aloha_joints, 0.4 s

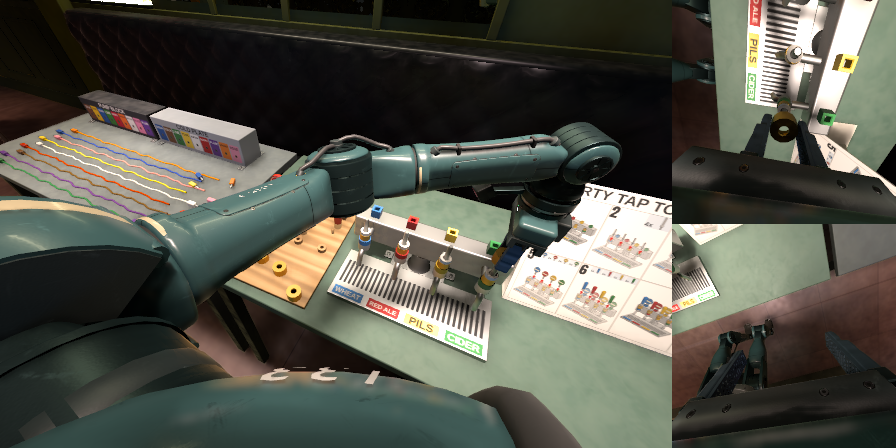R joints 9 111 12 121 -61 97 -147, 309 -368 384, 0 0 -100, 0 -100 0, 110. L joints 78 -3 -74 60 71 -98 153, 516 -59 200, 0 0 -100, 100 3 0, 34. Torso joints 436. Base. Head 32 45. Camera 98 43 586, 60 37 -71, 52 -85 0
[1.363, -0.058, -1.296, 1.051, 1.245, -1.708, 2.663, 0.31, 0.152, 1.936, 0.218, 2.112, -1.065, 1.687, -2.558, 1.00, 0.436, 0.000, 0.000, 0.000, 0.551, 0.786]

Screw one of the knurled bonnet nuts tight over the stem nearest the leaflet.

[1.312, -0.059, -1.318, 1.035, 1.209, -1.659, 2.650, 0.26, 0.152, 1.936, 0.218, 2.113, -1.065, 1.687, -2.558, 1.00, 0.436, 0.000, 0.000, 0.000, 0.550, 0.786]
